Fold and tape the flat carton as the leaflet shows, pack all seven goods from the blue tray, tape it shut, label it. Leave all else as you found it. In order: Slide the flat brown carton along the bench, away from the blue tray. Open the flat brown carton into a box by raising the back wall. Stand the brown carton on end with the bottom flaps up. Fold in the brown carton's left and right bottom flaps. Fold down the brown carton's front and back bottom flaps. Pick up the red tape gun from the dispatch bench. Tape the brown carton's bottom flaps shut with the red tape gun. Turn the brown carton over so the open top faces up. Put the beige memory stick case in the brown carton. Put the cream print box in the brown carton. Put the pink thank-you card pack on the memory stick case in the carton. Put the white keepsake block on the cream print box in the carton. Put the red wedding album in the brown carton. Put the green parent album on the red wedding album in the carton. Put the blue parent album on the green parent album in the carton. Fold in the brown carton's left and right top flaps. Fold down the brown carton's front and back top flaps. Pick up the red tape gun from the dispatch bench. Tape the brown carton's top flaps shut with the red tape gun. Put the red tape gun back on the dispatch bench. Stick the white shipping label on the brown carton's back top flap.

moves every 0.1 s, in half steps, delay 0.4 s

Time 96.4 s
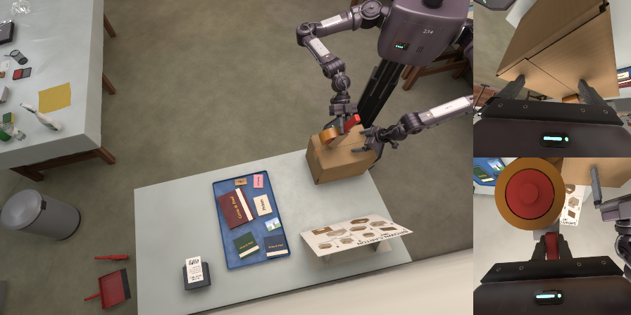C563 R596764408505553416596520519022e563733537 L622810421450581530449500414110e726727422

L499488411
L498498408
L499506416
L501520447
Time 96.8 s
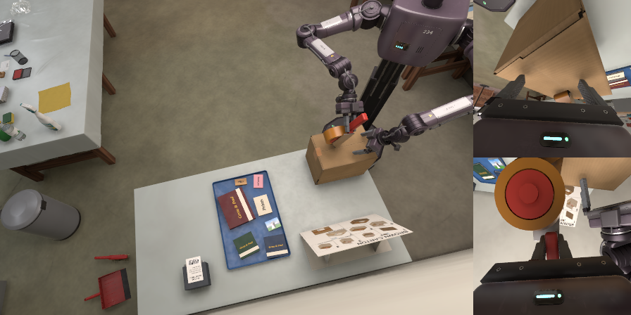C563 R601764409504554416595524519022e563733535 L623807415451582529449500414110e726726422

L501532478
L502524495
R503508501
hold
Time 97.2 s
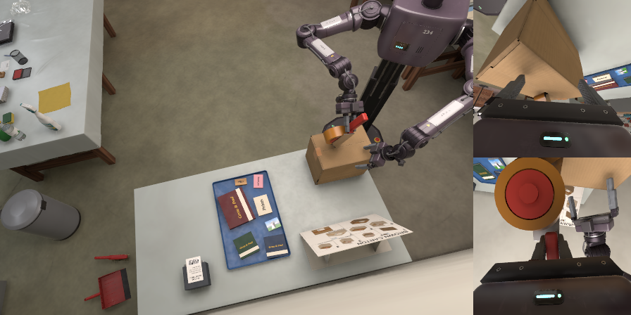C563 R601764409504554416595524519022e563733535 L622807395451582529449500414110e714725424

hold
R528512503500500506500
R561514511499500515500
R577514514499500515500
